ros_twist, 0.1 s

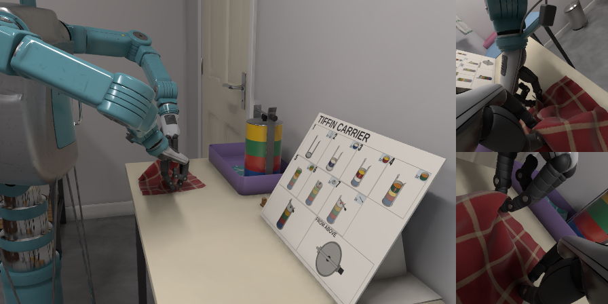R 427 1 794, -1 0 -100, 90 44 -1, 0, tips 16 40 122, 16 55 124, 7 45 63. L 411 112 850, 0 1 -100, -26 97 1, 0, tips 15 -40 123, 19 -54 124, 7 -45 63. Base. Camera 436 -1185 1232, 12 96 -27, 99 -12 2

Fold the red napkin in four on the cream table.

right_twist: {linear: {x: 0.021, y: -0.088, z: 0.007}, angular: {x: 0.00, y: 0.00, z: 0.00}}
right_gripper: {position: 0.000}
right_thumb: {thumb_x: 0.000, thumb_y: 0.000, thumb_z: 0.000}
right_index: {index_x: 0.000, index_y: 0.000, index_z: 0.000}
right_middle: {middle_x: 0.000, middle_y: 0.000, middle_z: 0.000}
left_twist: {linear: {x: 0.016, y: -0.073, z: -0.018}, angular: {x: 0.00, y: 0.00, z: 0.00}}
left_gripper: {position: 0.000}
left_thumb: {thumb_x: 0.000, thumb_y: 0.000, thumb_z: 0.000}
left_index: {index_x: 0.000, index_y: 0.000, index_z: 0.000}
left_middle: {middle_x: 0.000, middle_y: 0.000, middle_z: 0.000}
cmd_vel: {linear: {x: 0.000, y: 0.000}, angular: {z: 0.00}}
